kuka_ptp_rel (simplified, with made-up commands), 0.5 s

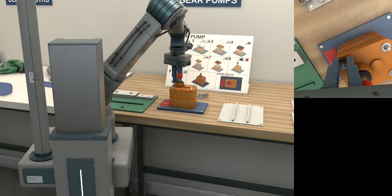R joints -78 -39 -100 109 -42 69 30, 378 -314 103, 0 0 -100, -60 -80 0, 12. Torso joints 449. Camera -1068 -212 492, 95 2 -31, 2 -100 -1

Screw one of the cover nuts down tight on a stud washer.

PTP_REL {A1 0.30, A2 -3.56, A3 3.20, A4 -0.24, A5 -3.17, A6 3.09, A7 -14.10}
GRIP(22.1)
